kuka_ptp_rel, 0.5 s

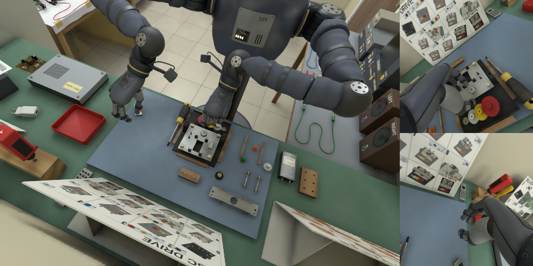R joints 110 59 -109 120 61 -84 93, 521 -285 165, 0 1 -100, 87 -50 -1, 20, tips 15 30 124, 24 64 125, 6 65 125, -10 40 66, -21 39 60. L joints 89 14 -98 122 48 -85 103, 411 -64 96, -4 -9 -100, -98 18 2, 20, tips 15 -23 124, 15 -71 126, 6 -44 74, -10 -40 66, -21 -39 59. Torso joints 655. Camera 869 -32 708, -54 -6 -84, -26 96 10

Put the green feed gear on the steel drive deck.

R: PTP_REL {A1 0.75, A2 0.14, A3 0.41, A4 -0.15, A5 0.92, A6 -0.43, A7 -0.71}
R: GRIP(19.9)
L: PTP_REL {A1 3.71, A2 21.66, A3 -2.99, A4 4.06, A5 0.84, A6 14.44, A7 -19.99}
L: GRIP(19.8)
SET_torso({t1 -7.2})
